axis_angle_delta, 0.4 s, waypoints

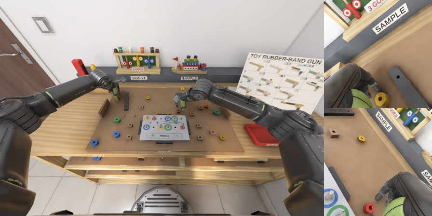R 531 -97 48, 0 -1 -100, 91 42 0, 16, tips 15 24 125, 15 69 125, 6 43 74, -10 40 66, -21 39 59. L 657 294 29, -1 1 -100, -99 -12 1, 19, tips 15 -23 125, 16 -71 125, 6 -43 74, -10 -40 66, -21 -39 59. Base. Head 0 46. Camera 104 1 493, 69 0 -72, 0 -100 0

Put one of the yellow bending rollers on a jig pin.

right position: -0.1 0.0 0.0; rotation: 0.27 -0.69 -0.67 0.2; gripper: 1.7; thumb: 0.0 0.0 0.0; index: -0.1 0.0 0.1; middle: 0.0 0.1 -0.1; ring: 0.0 0.0 -0.1; little: 0.0 0.0 -0.1
left position: 0.0 -0.1 0.1; rotation: -0.34 0.13 -0.93 0.7; gripper: 0.9; thumb: 0.0 -0.7 0.0; index: 0.0 0.6 0.0; middle: 0.0 0.0 0.0; ring: 0.0 -0.1 -0.1; little: 0.0 0.0 0.0
base: 0.0 0.1 0.0
